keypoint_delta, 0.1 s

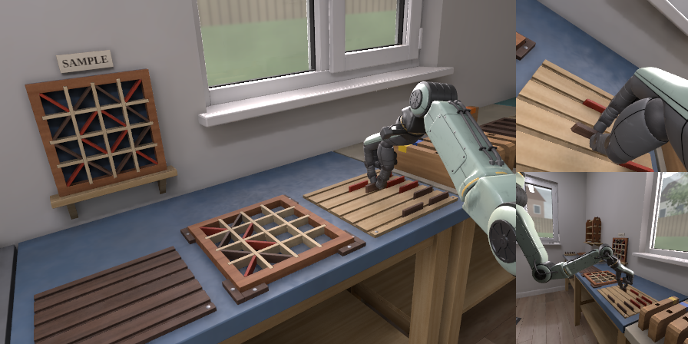R 272 390 864, -4 100 5, -32 -6 94, 0, tips 19 46 148, 22 66 150, 8 53 81, -13 48 73. Base. Camera 449, -3 37 93, 100 9 0

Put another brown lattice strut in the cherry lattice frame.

R454496493500501495502500505t501511496i501489496m500500497r500501498 B500500500
